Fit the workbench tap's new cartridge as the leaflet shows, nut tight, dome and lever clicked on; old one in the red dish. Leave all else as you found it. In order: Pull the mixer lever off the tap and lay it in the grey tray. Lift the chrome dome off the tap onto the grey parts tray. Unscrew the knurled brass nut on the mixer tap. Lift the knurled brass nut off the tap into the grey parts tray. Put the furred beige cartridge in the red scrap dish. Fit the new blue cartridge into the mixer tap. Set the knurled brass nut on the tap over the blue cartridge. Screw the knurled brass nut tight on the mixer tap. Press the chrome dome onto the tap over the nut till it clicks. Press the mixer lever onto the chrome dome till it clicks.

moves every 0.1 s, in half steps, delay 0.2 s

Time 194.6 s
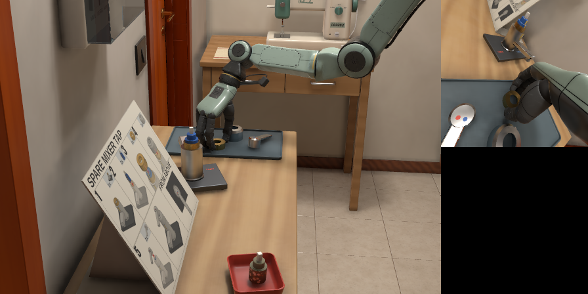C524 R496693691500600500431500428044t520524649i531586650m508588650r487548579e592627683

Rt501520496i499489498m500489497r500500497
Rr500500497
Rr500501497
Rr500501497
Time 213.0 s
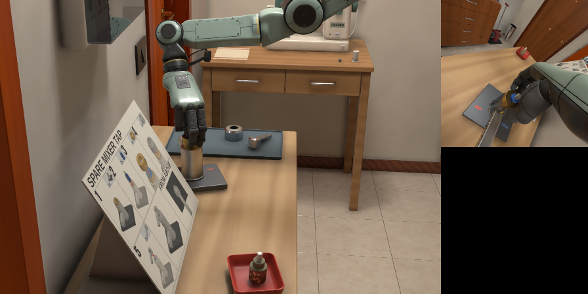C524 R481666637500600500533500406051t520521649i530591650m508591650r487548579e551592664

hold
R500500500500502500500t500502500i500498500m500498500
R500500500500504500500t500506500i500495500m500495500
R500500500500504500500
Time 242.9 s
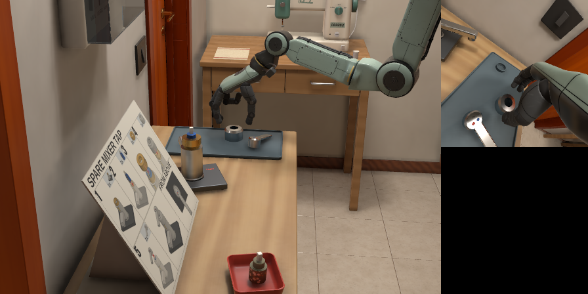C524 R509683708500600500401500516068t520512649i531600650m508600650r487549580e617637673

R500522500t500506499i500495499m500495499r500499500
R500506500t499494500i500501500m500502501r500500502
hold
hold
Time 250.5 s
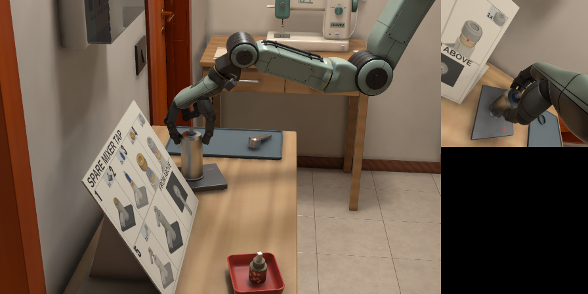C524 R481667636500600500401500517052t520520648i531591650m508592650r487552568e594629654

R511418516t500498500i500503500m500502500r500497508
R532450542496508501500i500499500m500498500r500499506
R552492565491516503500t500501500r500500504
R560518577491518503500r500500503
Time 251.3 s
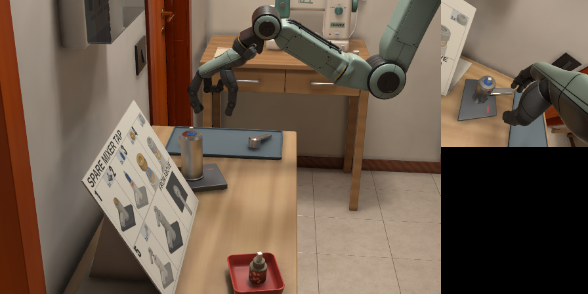C524 R496654656496600493405499531063t520515648i531597650m508597650r487548580e604634661

R560530577492518501500
R560528577494516501500
R560528575493516503500
R558532575493518503500
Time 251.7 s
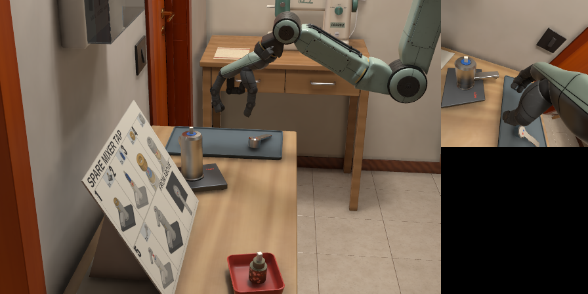C524 R510661673493599487410499543063t520515648i531597650m508597650r487548580e620638665

R555540570493516503500
R540558549496510501500
R522572526498506500500
R509566510
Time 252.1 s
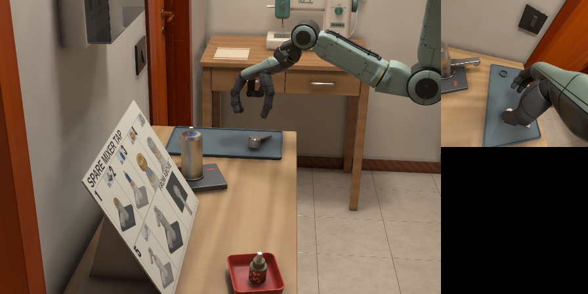C524 R522669688489598482415500553063t520515648i531597650m508597650r487548580e634639664

R502548502
R500524500
hold
hold
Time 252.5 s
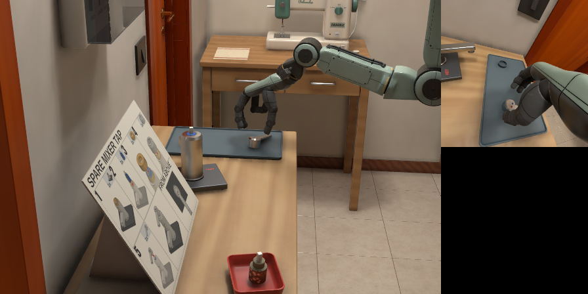C524 R524681691489598482416501555063t520515648i531597650m508597650r487548580e639639663

hold
hold
R498500498
hold
hold
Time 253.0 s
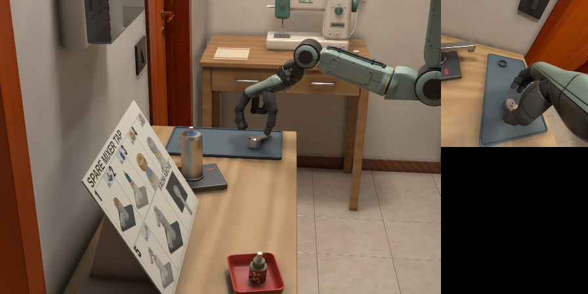C524 R524681691489598482416500555063t520515648i531597650m508597650r487548580e639639663

hold
R500514502t500503500i500496500m501496500
R499528504500498500500t500505500i500495500m501495500
R501536504i500495500m500495500
R501536504500498500500t500504500i500495500m500495500
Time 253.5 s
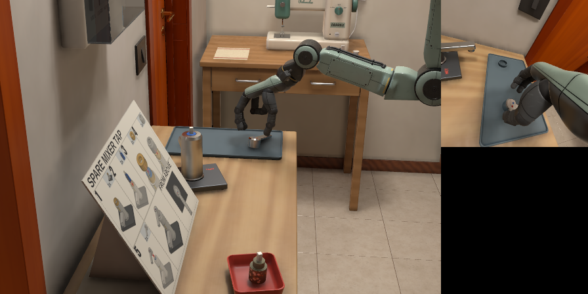C524 R523683691489598482416500555062t520516648i531596650m508596650r487548580e639639663

R501532504502498500500t500504500i500495500m500495500
R502524502502498500500
R502514500t499504500
R500504502t500502500i499498500m500498500
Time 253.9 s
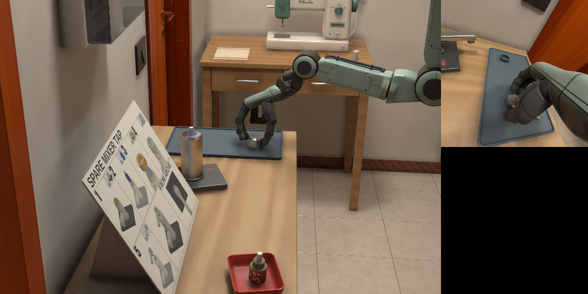C524 R524690691489598482415500553049t520521649i531589650m508589650r487548580e640639663

Rt500509499i499495500m500495499r500501497
Rt500501500i499500500m499500500r500501500
Ri500499500m500499500r500500501
Rt500500501i501497500m500497500
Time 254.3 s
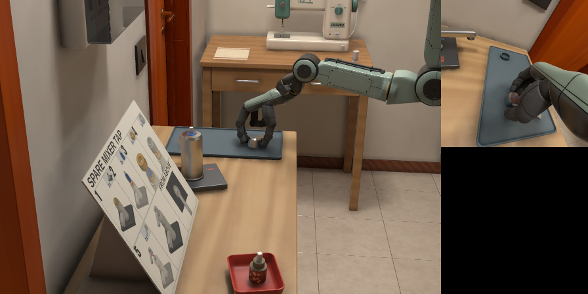C524 R524692692489598483415500552044t520524649i531587650m508587650r487548580e640639663

Rt500506500i501492500m500492500
Rt500510500i500490500m500490500
Rt500507500i500495500m500495500
Rt500505499m500498499
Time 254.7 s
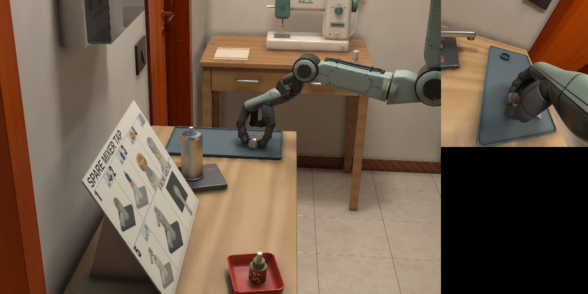C524 R524692692489598483415500553035t520528649i531582650m508582650r487548580e640639663

Rt502519494i499492497m500492496r500500497
Rt503532489i498485495m499485494r500500496
Rt504536487i497483494m499483493
Ri497482494m499481492r500500496
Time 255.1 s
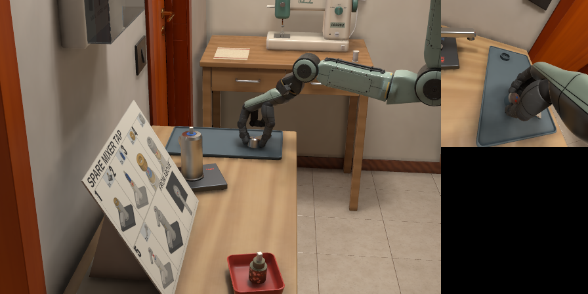C524 R524692692489598483415500553029t520531649i531578650m508579650r487548579e640639663

Rt503532489i497483495m499483493
Rt502525492i498487496m500486495r500500497
Rm500487495r500501497
R500496500r500501497
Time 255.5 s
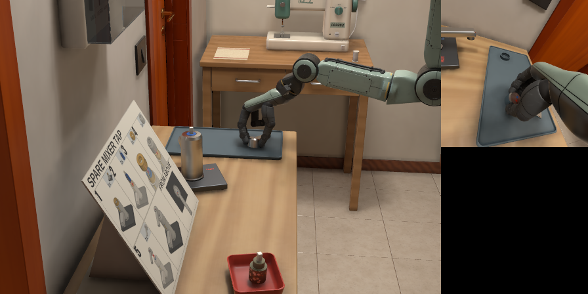C524 R524692692489598483415500553027t520533648i531578650m508578650r487549574e640639663

R500474500r500501497
R498448498r500501497
R493426491500498500500
R487416482500494500500t503527492i498487496m499486495r500501498
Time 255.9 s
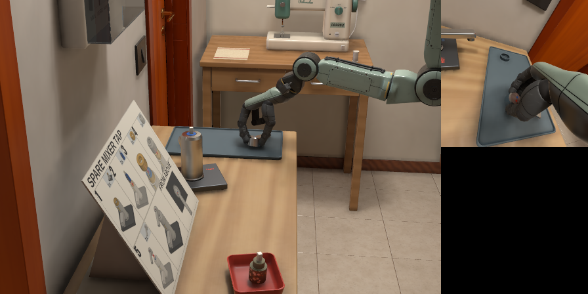C524 R524690692489598483415500553027t520532648i531578650m508579650r487550571e640639663

R470424463504484499500t503531490i498485496m499484494r500502499
R453440441507474497500t504534488i497483495m499482493
R445452430507470497500t504535487i497482494m499482492
R441454427506468499500
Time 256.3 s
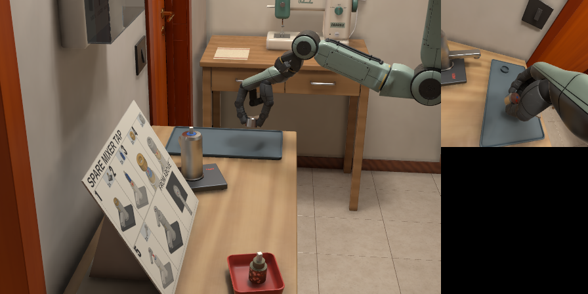C524 R520673687490598484412499548027t520532648i531578650m508579650r487551568e635639664

R442456425508468499500
R443458426508470499500
R443458426506470499500
R442456425506468499500t503534488i497483494
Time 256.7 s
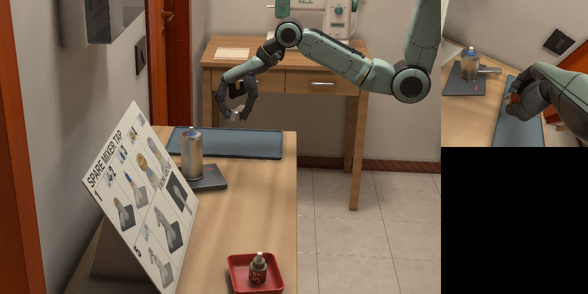C524 R508663671495599489403498526026t520533648i531577650m508578650r487552568e621638666

R441458427506468499500
R443458428506470499500t503533489m500483493
R443456428506470499500
R445460428506470499500
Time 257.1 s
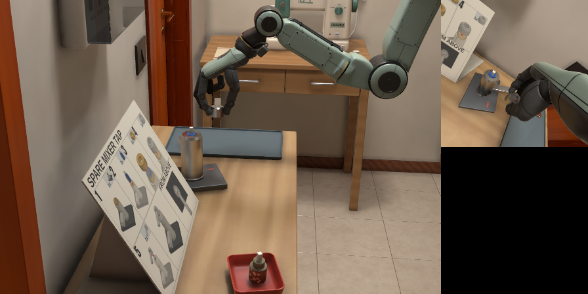C524 R495654655498600494400498502026t519533648i531577650m508578650r487552568e605634664

R452480437506476501500
R464506451504480501500t504533489i497485495
R482526475
R495534493
